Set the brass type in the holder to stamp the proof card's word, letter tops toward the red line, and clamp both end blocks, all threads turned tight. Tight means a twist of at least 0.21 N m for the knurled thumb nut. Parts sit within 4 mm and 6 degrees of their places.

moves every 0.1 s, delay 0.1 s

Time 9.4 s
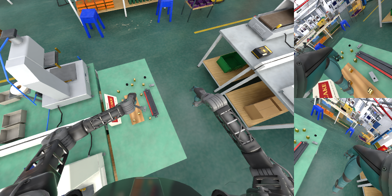C569 R581664311500600500500500600096t515488623i521606624m504606625r487607622e621618208 L473687312500600500500500400072t515512623i515394624m506456575r490460566e394624235

B500500419
B500500418
B500500419
B500500421
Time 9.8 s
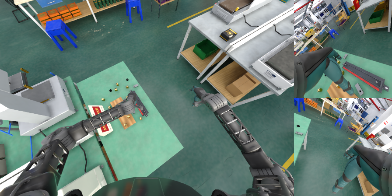C569 R581664310500600500500500600096t515488623i521606624m504606625r487607622e621618208 L473687312500600500500500400072t515512623i515394624m506456575r490460566e394624235

B500500424
B500500428
B500500433
B500500439
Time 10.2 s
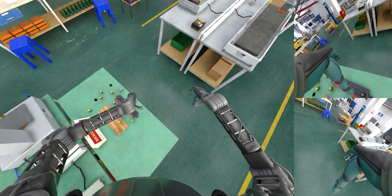C569 R581664310500600500500500600096t515488623i521606624m504606625r487607622e621618207 L473687312500600500500500400072t515512623i515394624m506456575r490460566e395624236

B500500446
B500500454
B500500463
B500500473
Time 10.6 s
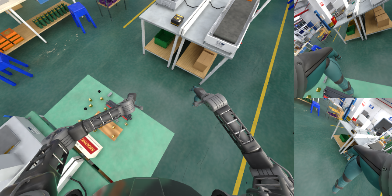C569 R581664310500600500500500600096t515488623i521606624m504606625r487607622e621618206 L473687312500600500500500400072t515512623i515394624m506456575r490460566e395624237

B500500482
hold
hold
hold
